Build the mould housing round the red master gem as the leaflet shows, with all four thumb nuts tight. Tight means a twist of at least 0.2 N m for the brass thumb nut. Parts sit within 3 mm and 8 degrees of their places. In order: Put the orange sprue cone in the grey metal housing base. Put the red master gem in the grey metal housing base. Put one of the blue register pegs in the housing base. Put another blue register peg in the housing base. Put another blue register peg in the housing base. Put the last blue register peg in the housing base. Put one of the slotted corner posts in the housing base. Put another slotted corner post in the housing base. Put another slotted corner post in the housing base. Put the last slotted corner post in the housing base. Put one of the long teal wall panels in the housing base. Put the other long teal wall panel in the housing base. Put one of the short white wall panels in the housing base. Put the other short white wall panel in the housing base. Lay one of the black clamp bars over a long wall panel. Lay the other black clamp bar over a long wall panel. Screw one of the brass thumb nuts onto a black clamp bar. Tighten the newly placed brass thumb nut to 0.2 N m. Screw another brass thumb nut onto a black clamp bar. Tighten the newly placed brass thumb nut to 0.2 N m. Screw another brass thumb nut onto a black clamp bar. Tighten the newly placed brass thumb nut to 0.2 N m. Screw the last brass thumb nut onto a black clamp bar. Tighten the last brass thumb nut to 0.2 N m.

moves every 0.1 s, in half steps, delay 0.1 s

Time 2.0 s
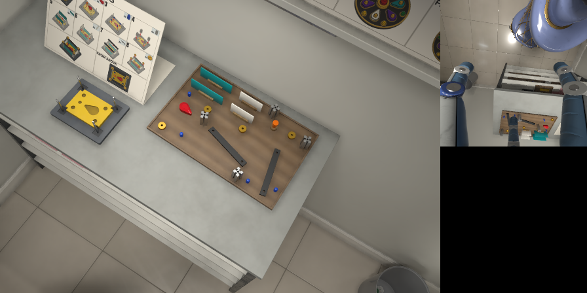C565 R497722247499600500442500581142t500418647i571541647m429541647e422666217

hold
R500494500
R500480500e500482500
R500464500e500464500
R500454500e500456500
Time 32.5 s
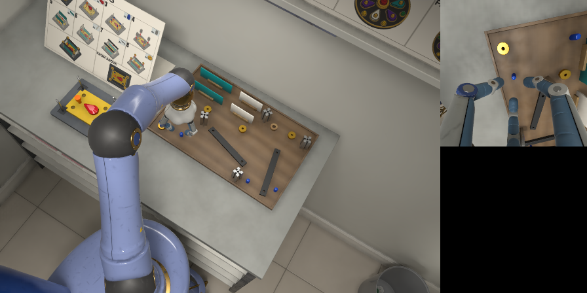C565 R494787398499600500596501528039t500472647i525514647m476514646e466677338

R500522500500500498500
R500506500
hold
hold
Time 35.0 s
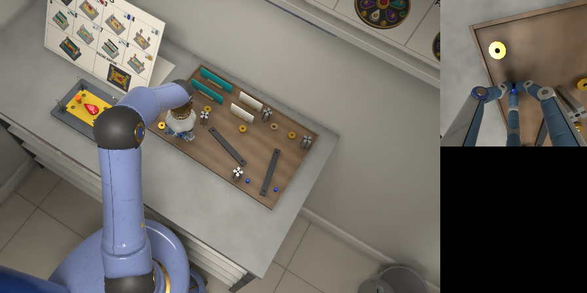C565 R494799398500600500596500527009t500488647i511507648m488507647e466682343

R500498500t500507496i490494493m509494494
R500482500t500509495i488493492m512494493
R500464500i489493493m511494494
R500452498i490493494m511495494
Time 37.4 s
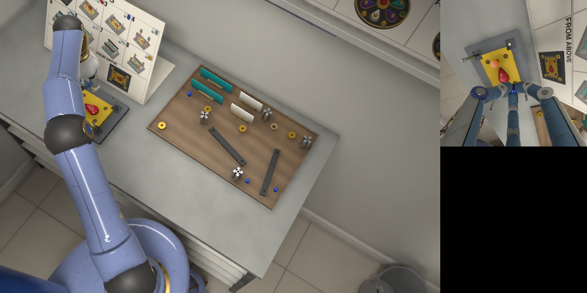C565 R422773426500600500598500519007t500489646i509506646m489505646e438699347

R461528515
R478538509
R491548505
R498550502500500500500
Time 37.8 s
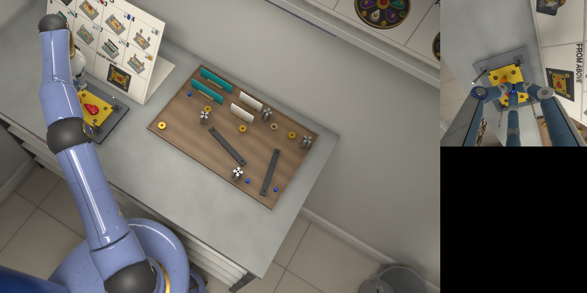C565 R414778429500600501598500518007t500489646i509506646m489505646e436709351

R500550500
R500546500498500500500
R500536500
R500520500
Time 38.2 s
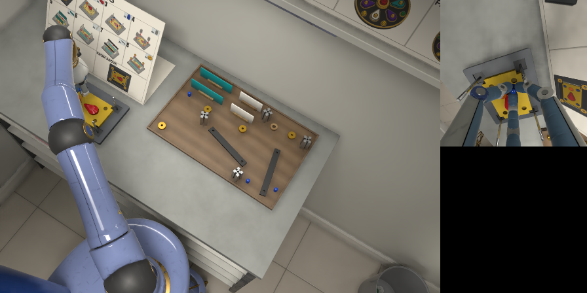C565 R413790430500600500598500518007t500489646i509506646m489505646e435714352

R500506500
hold
Ri491492494m512496494
hold
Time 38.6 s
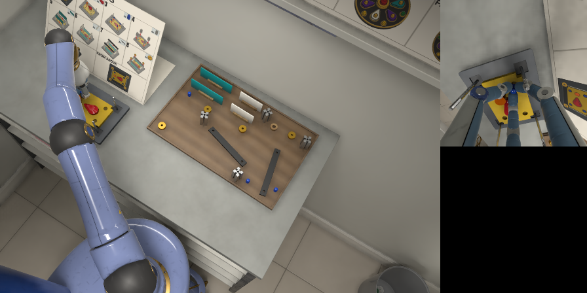C565 R413793430500600500598500518007t500489646i509506646m489505646e435716353

R502502500500498500500
R502506502500496498500
R502508502498496498500
R500508500
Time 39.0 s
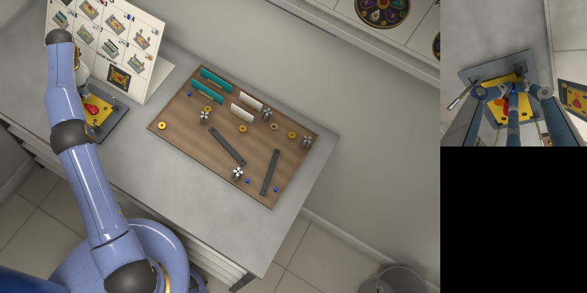C565 R413793430500600500598500519007t500489646i510506646m489506646e435716353

R502508500
R500508500
R500506500
hold
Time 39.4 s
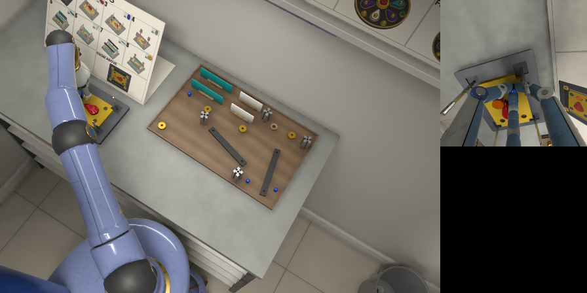C565 R413795430501600500598499520007t500489646i510506646m490506646e435718353

hold
Rt500506497i493494496m508496496
Rt500502499i498498499m503499499
Rt500499500i501500500m499500500
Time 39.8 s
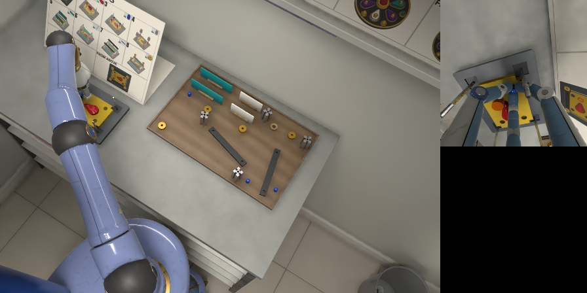C565 R413796430501600500598499520007t500489646i510506646m489506646e435719353

Rt500499500i501501500m499501500
Rt500498500i502501500m499501500
R500498500t500498500i502501500m498502500
R500482500502500500500t500498500i502501500
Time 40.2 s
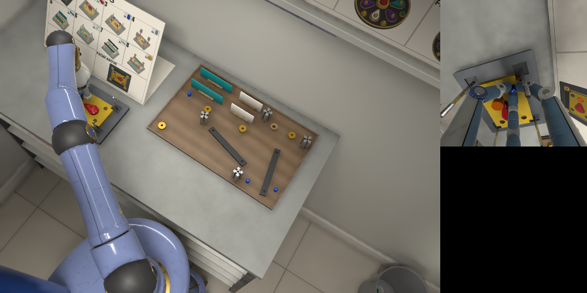C565 R413795430501600500598499520011t500487646i511507647m488506646e435718353

R500462498504500503500t500498500i502501500
R500448498i502501500
R502440500502500500500t500499500
R502440500502500500500t500499500
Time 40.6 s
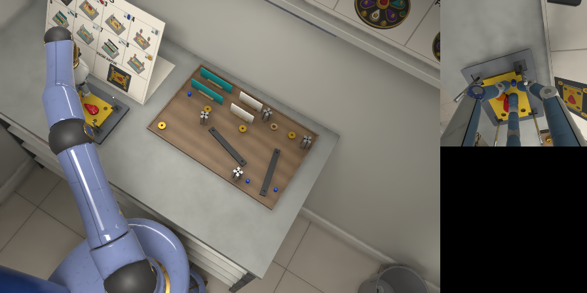C565 R413788430500600501598500520015t500484646i513508647m486508646e435713352

R500438498502500500500
R500438498504500501500e496472487
R500440498
R500440498504500503500
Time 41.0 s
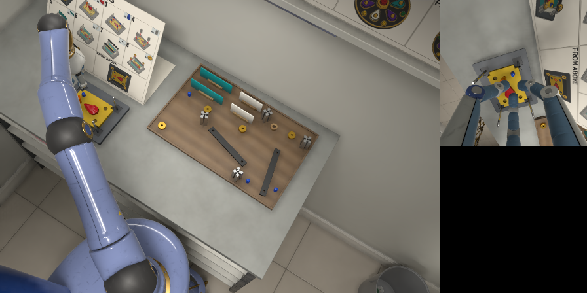C565 R413776430499600503598500520016t500483646i514508647m486508646e435706349

R502440500506500503500
R502440498506500503500
R502442498506500501500
R514446500504498501500
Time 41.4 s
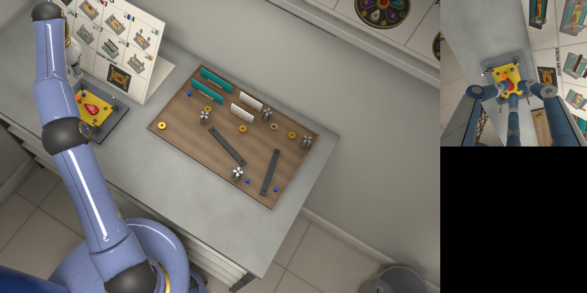C565 R413763430497600507598501520017t500483646i514508647m486508646e436700347

R528456502502494500500
R544474504498490498500
R556492506495488495500
R575504509493486495500
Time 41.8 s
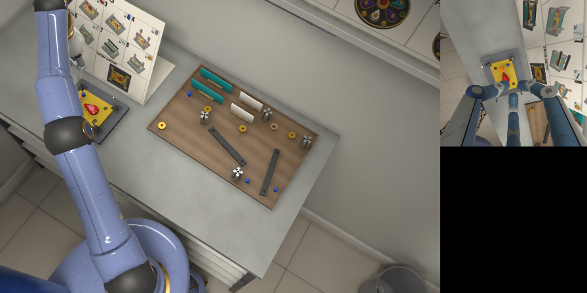C565 R418753430497599510597501524017t500483646i514508647m486508646e440695346

R594508510491480495500
R602510509492476497500
R604510509492474497500
R606508510494472497500
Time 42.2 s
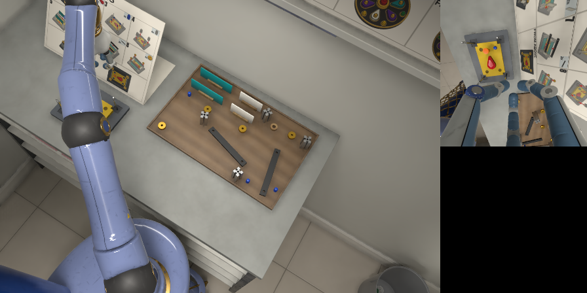C565 R438754432499600503592500539017t500483646i514508647m486508646e448696349

R603510511496472497500
R604510509498472498500
R604510509500472500500
R606508508502472500500
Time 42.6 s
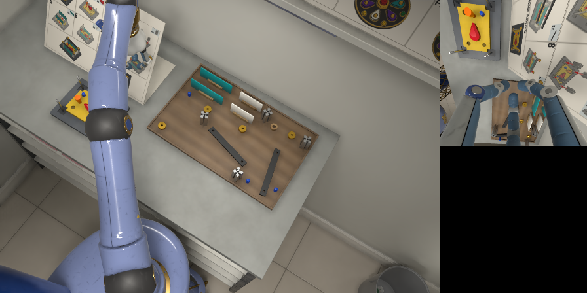C565 R462756434500600500582500558017t500483646i514508647m486508646e460696352

R604510507502474498500
R600508509502478498500
R594510508504482499500
R576514505506486499500
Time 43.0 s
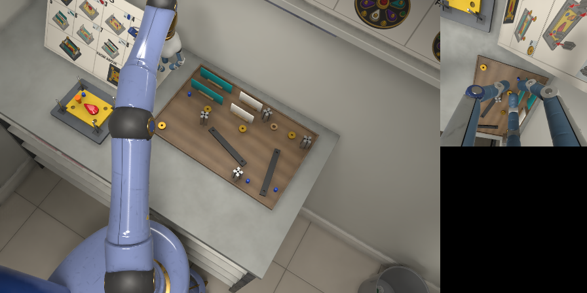C565 R485758435500600501569499573017t500483646i514508647m486508646e472698354

R558520505504490499500
R538534504500492498500
R524548504
R512556502496498499500
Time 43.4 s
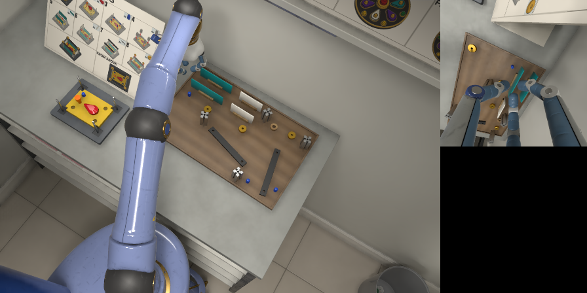C565 R498763436500600503562498579017t500483646i514508647m486508646e478700355

R504558501
R500558502498500500500
R498558500498500500500
R498560500
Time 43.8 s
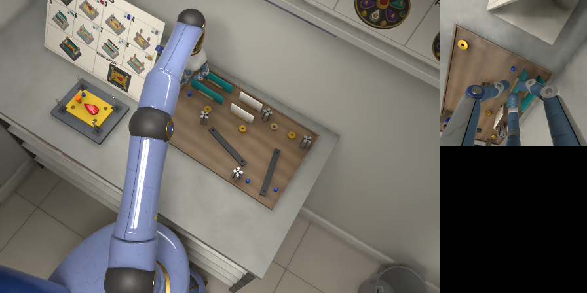C565 R500776436500600501561499579017t500483646i514508647m486508646e479706357

R500558500e490520511
R500550500
R500538500
R500522500
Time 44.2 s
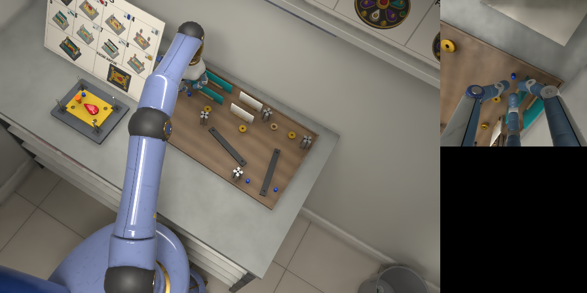C565 R499789436500600500561500579017t500483646i514508647m486508646e478711359

hold
hold
hold
hold
R500510498t500498500i502501500m498501500
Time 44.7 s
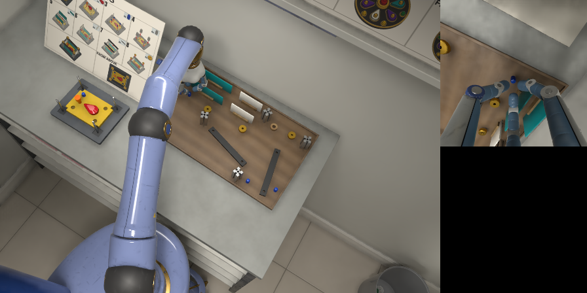C565 R499792436500600500561500579017t500483646i514508647m486508646e478712359

R498520498500498500500
R498524500t500499500
R498524500
R500522498
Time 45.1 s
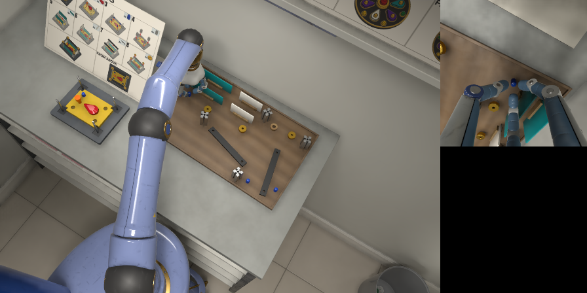C565 R499795436500600500560500580020t500482646i516509647m484509646e478713360

R500518498
R500510500
hold
hold
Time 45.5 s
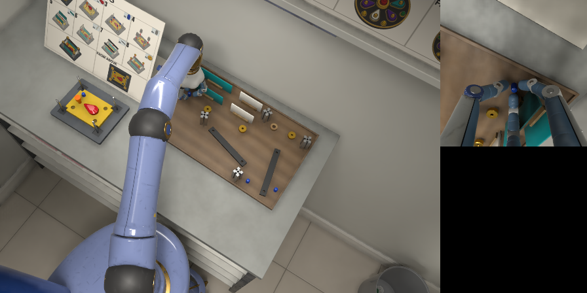C565 R499799436500600500560500580020t500482646i516509647m484509647e478714360

Rt500502500i498499500m502499500
Rt500505500i496497500m504498500
Rm504498500
Rt500505500i496497500m504498500
Rt500505500i495498500m504498500
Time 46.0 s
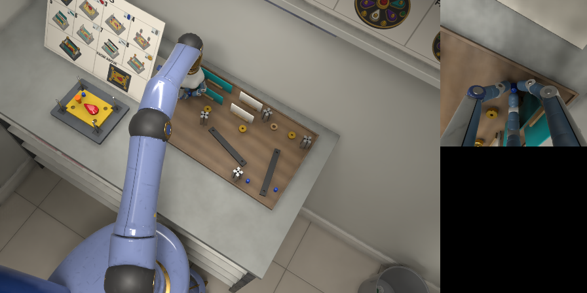C565 R499799436500600500560500580013t500486646i513507647m487508647e478714360

Rt500505500i495498500m504497500
Rt500501500i498499499m502499499
R500498500t500504497i494496496m506496496
R500484500t500507495i490494493m510494493
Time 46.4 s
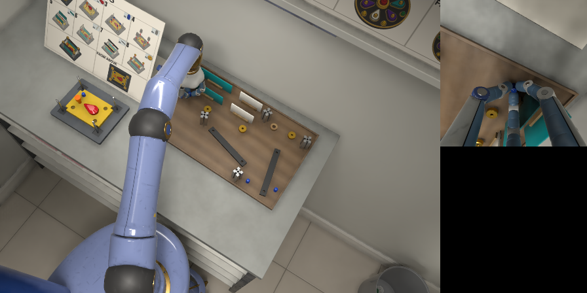C565 R499799436500600500560500580008t500489647i511506648m489507648e478714360

R500464500t500508495i489493493m511494493
R500452498i490494494
R500450498
R500450500
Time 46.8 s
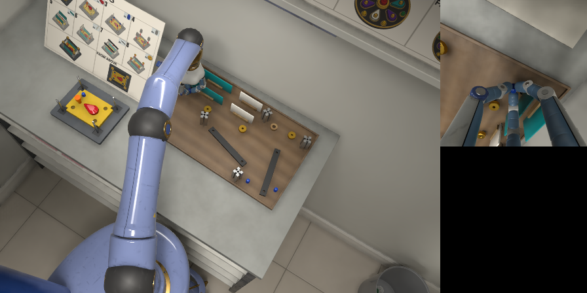C565 R499792436500600500560500580006t500489646i510505646m490506646e478711359

R500448500
R500448500
R500448500
R500448500
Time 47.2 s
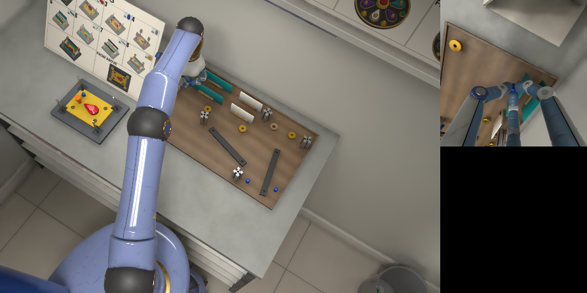C565 R499781436500600500560499580006t500489646i510505646m490506646e478707358

R498448498
R490452497
R479456495
R461468492
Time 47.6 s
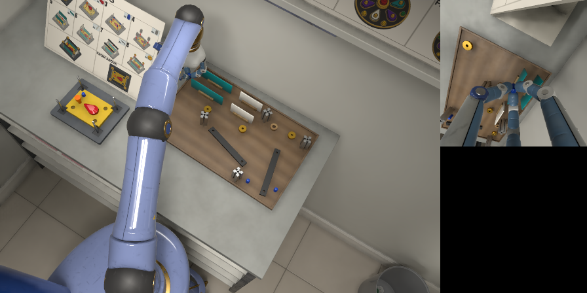C565 R499771436500600500560500580006t500489646i510505646m490506646e478704357

R445480488
R427486485
R412490481
R402490479
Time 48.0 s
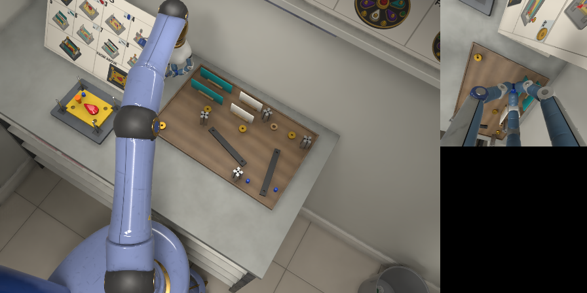C565 R486765434500600500560499580006t500489646i510505646m490506646e471697353

R398490477
R396490477
R396490477
R398490479500502502500
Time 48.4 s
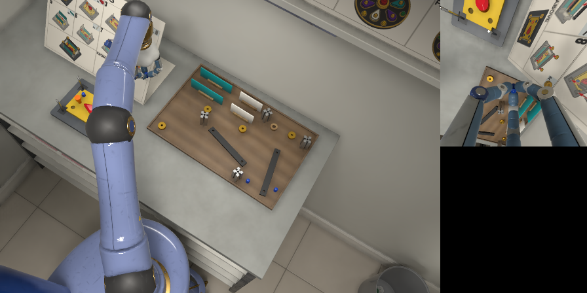C565 R464763429501600500560499580006t500489646i510505646m490506646e459690348

R398492479
R398490479
R398490477
R398490477
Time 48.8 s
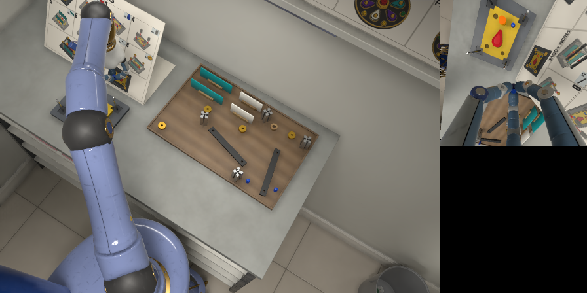C565 R441761425500600501561500579006t500489646i510505646m490506646e449688344

R400490479
R406492480
R416494482
R433504486
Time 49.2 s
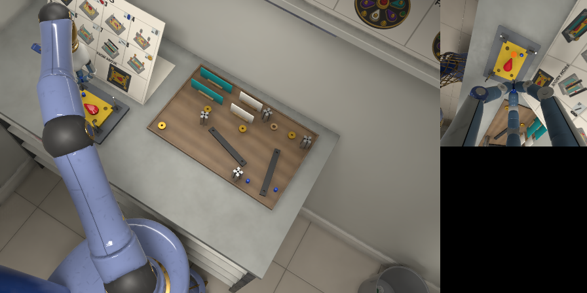C565 R419759421500600501561499579006t500489646i510505646m490506646e440690342

R447514488e468520499
R467530493
R482542495
R494550499
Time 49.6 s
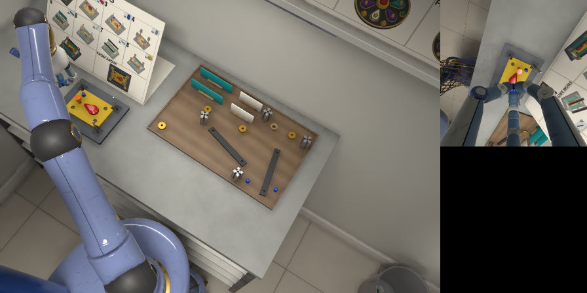C565 R408761418500600500561500579006t500489646i510505646m490506646e434694341

R498550500
R500550500
R502550500
R502552500
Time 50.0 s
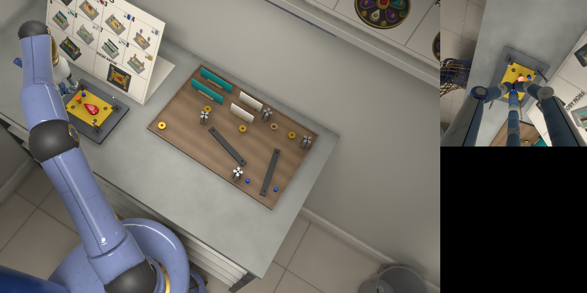C565 R406773418500600500561500579006t500489646i510505646m490506646e432697342

R500550500i491493494m510494495
R500550500
R500550500
R500544498
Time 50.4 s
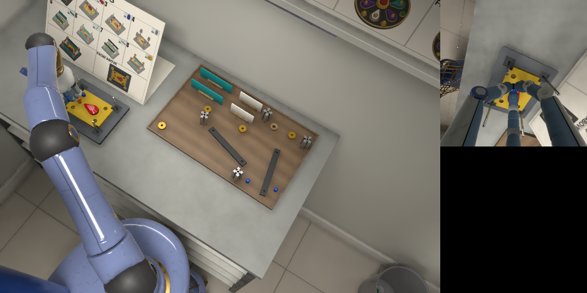C565 R406785418500600500561500579006t500489646i510505646m490506646e431700344

R500536498
R500518500
hold
R502500500
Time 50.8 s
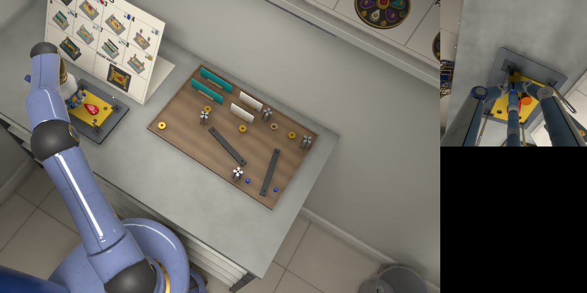C565 R406792418500600500561500579006t500489646i510505646m490505646e430703345

hold
R500500500498500500500
R500502500496498499500
R502506502494496497500
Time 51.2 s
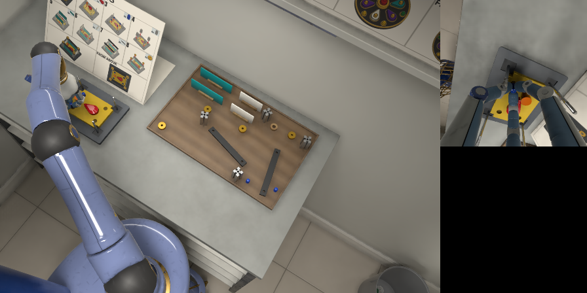C565 R406793418500600499561500579006t500489646i510505646m490505646e430703345

R502508502496496497500
R500508500
R500508500
R500510500
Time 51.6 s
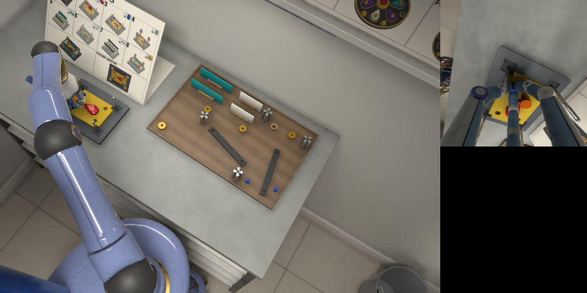C565 R406794418501600497559501581006t500489646i510505646m490505646e430707347

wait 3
Rt500504498i495497497m505497497
Rt500499500i499500500m501500500
Ri501500500m499500500
Rt500499500i501501500m499501500
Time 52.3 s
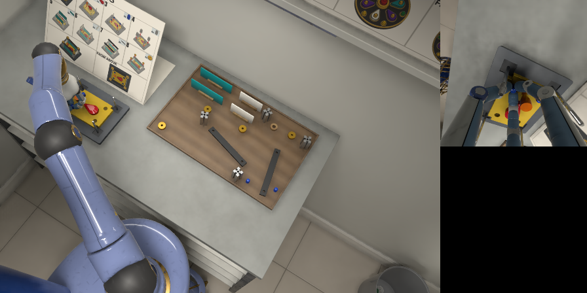C565 R406796419501600497559501581008t500488646i510505646m489506646e430707347

Rt500498500i502501500m498501500
R500498500t500498500i502501500m498502500
R500480500i503501500m498501500
R500458500t500499500i502501500m498501500
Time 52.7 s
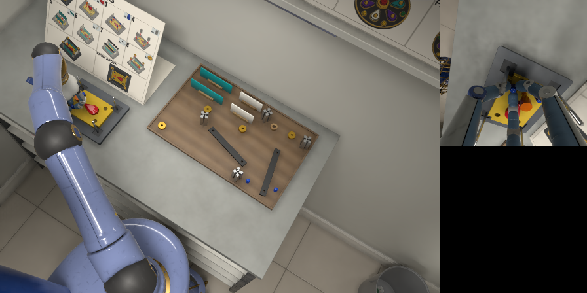C565 R406795419501600497559501581011t500486646i512506646m488506647e430707347

R500440498t500499500i501502500m499501500
R500432498t500499500
R500428500502500500500t500499500
R500430500504500503500
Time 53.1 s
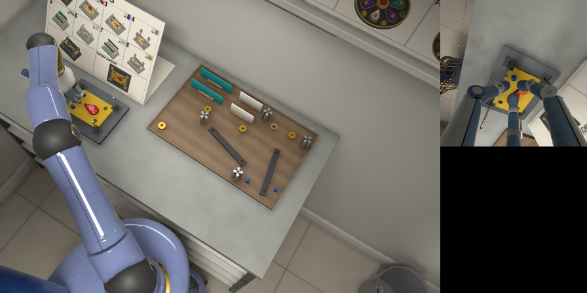C565 R406783418501600498559501581016t500484646i514508646m486508647e432702345

R500442498i501500500
R502456498
R502476502500500500500
R500492500
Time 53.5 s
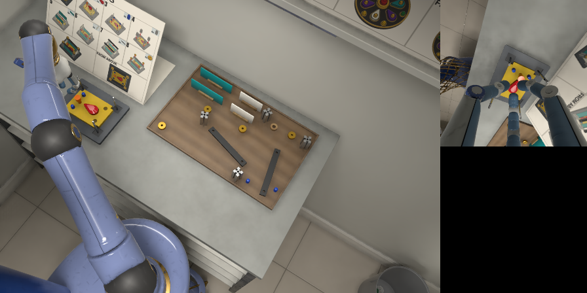C565 R406770418500600500559500581017t500484646i514508646m486508647e433696343

hold
hold
hold
B503494498
B507486496
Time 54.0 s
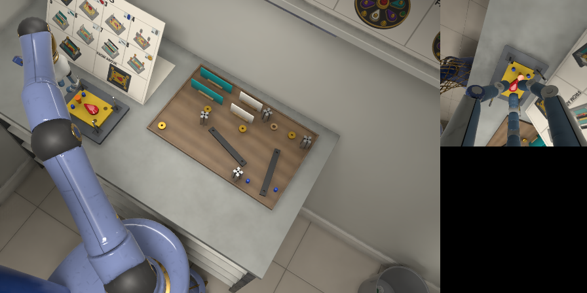C565 R406770418500600500559500581017t500484646i515508646m486508647e433696343

B508485496
B504492497
hold
hold
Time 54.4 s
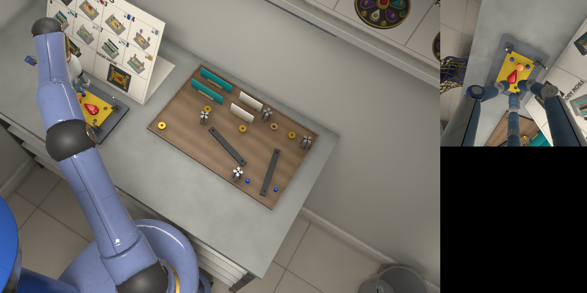C565 R414769419500600500560501580017t500484646i515508646m486508647e440696343

hold
hold
R500500500
hold
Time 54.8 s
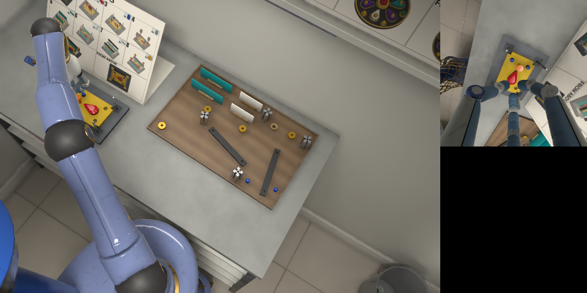C565 R413770419500600500560500580017t500484646i515508646m486508647e440696342

hold
R519502493t500497500i502502500m498502500
R543504482
R569504472m498501500
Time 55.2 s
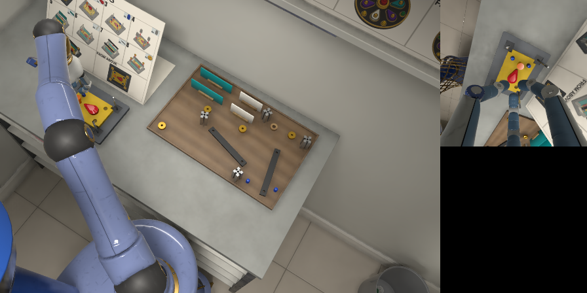C565 R415770418500600499560500580018t500483646i515508646m485508647e440695342

R588508466
R597510462
R601510458
R603510459
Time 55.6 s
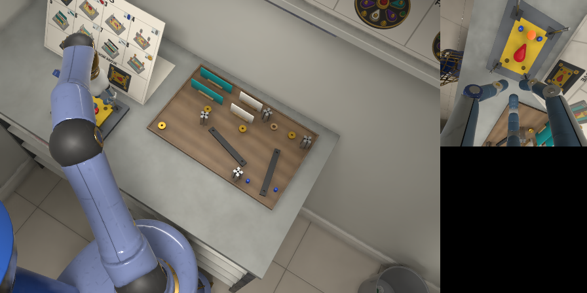C565 R435772409499600500560500580022t500481646i517510646m484509647e448682335

R603510461
R603510461
R603510459
R601510460
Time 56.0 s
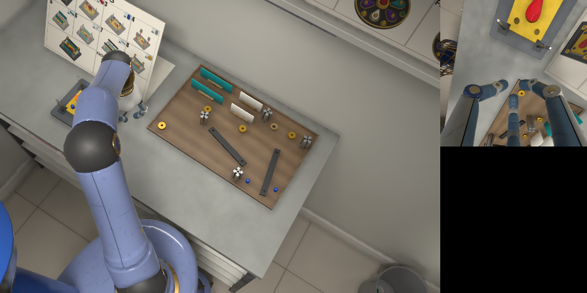C565 R455775401499600500560500580022t500481646i517510646m484509647e458673330

R601512460500502498500
R603512461e532484487
R603510461
R603510459
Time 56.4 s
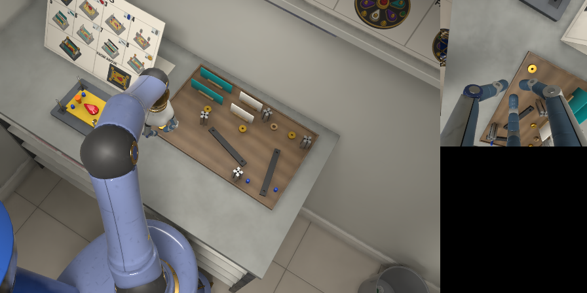C565 R478777392499600501561500579022t500481646i517510646m484509647e466668326

R603510459
R601512460
R601512460
R603512461
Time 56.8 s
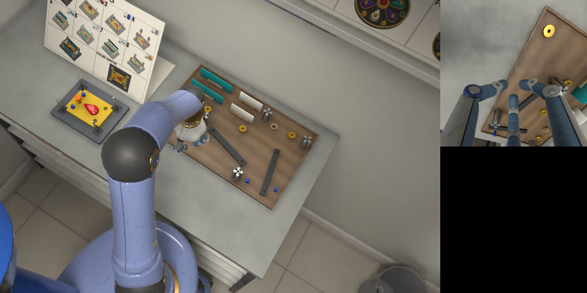C565 R503780381499600500561500579022t500481646i517510646m484509647e476666324

R603510461
R601510458
R601512458498502498500
R603512459
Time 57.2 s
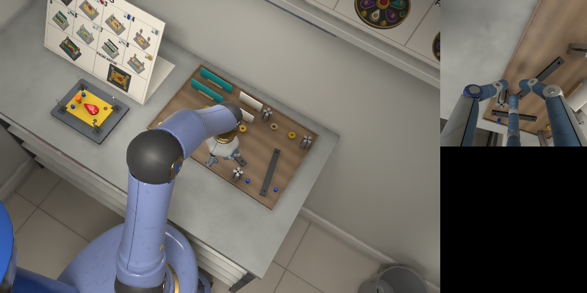C565 R525783371499600500561500579022t500481646i517510646m484509647e486666323

R603512461
R601512460e547518507
R601510460e547520507
R601510460
